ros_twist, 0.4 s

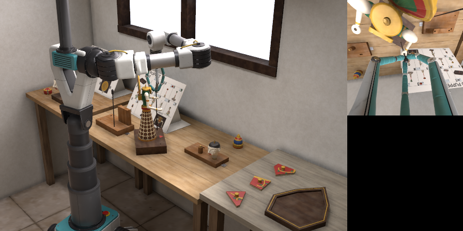R 445 -155 290, 12 9 -99, 73 66 15, 8, tips 0 -8 198, 10 6 201, -11 6 201. Base. Camera -1298 -1364 1104, 77 48 -42, 53 -85 0

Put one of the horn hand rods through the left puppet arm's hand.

twist: {linear: {x: 0.001, y: 0.001, z: -0.014}, angular: {x: 0.00, y: 0.00, z: 0.00}}
gripper: {position: 0.000}
thumb: {thumb_x: 0.000, thumb_y: 0.000, thumb_z: 0.000}
index: {index_x: 0.000, index_y: 0.000, index_z: 0.000}
middle: {middle_x: 0.000, middle_y: 0.000, middle_z: 0.000}
cmd_vel: {linear: {x: 0.000, y: 0.000}, angular: {z: 0.000}}
